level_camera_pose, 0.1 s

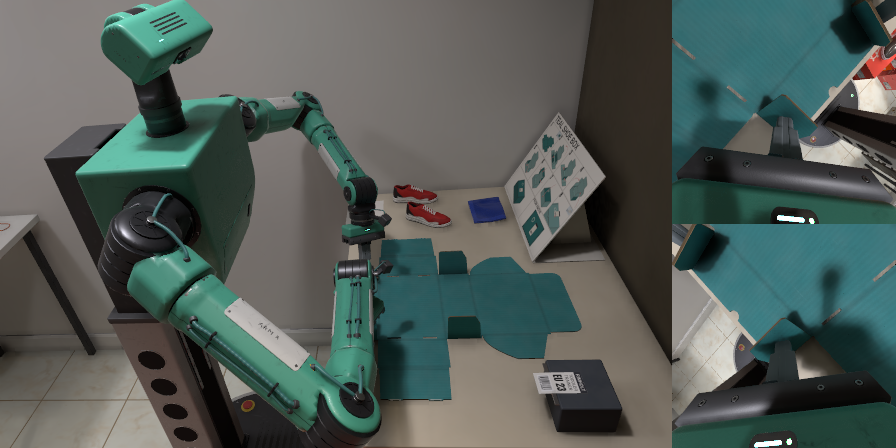R -41 883 903, 1 94 33, 77 20 -61, 0. L -24 882 1114, -4 94 -34, -86 -20 -47, 0. Base. Camera 940, -7 55 83, 99 12 0
R490721476501594533577520439000 L494720528496594466414480453000 B500500500

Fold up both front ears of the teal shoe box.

R490725481501597524577515438000 L493725523497597475414485452000
